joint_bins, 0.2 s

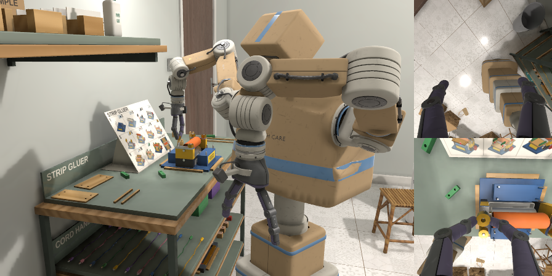R joints 45 145 -67 114 -65 30 -141, 33 -617 973, 1 0 -100, -82 -57 -1, 19, tips 0 -18 145, 0 18 146. L joints 125 26 -106 100 -84 29 -109, 391 219 995, 0 0 -100, 0 -100 0, 126, tips 0 75 146, 0 -74 147. Torso joints 443. Base. Camera 876 727 1354, -58 -78 -24, -80 60 -1

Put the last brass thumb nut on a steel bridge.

130 127 125 128 129 127 127 9 128 128 128 128 129 129 128 128 128 128 128 128 128 255 128 128 128 128 128 128 128 128 128 128
